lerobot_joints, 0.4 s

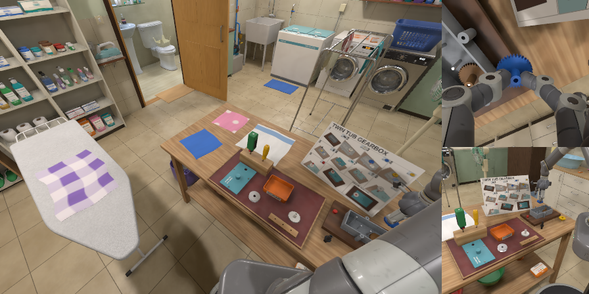R joints 58 48 8 84 -24 53 7, 451 -514 915, 2 -5 -100, 40 -92 6, 9, tips 0 -17 175, 30 101 174, 0 15 177, -30 96 175. Torso joints 809. Base. Camera 20 169 1679, 69 11 -71, 16 -99 0
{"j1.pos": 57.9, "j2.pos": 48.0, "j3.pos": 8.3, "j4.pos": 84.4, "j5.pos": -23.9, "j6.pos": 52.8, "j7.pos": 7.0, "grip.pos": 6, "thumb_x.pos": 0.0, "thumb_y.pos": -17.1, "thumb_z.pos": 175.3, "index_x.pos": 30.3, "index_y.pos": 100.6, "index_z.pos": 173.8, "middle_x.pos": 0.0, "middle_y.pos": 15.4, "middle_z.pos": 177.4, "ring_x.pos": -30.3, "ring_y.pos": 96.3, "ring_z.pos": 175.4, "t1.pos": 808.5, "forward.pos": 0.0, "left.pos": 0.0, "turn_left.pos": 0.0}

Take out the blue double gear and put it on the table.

{"j1.pos": 57.3, "j2.pos": 59.7, "j3.pos": 7.3, "j4.pos": 70.0, "j5.pos": -24.4, "j6.pos": 55.1, "j7.pos": 4.6, "grip.pos": 0, "thumb_x.pos": 0.0, "thumb_y.pos": -10.1, "thumb_z.pos": 172.7, "index_x.pos": 30.3, "index_y.pos": 94.5, "index_z.pos": 176.6, "middle_x.pos": 0.0, "middle_y.pos": 4.8, "middle_z.pos": 173.6, "ring_x.pos": -30.3, "ring_y.pos": 94.2, "ring_z.pos": 176.6, "t1.pos": 808.7, "forward.pos": 0.1, "left.pos": 0.0, "turn_left.pos": 0.0}
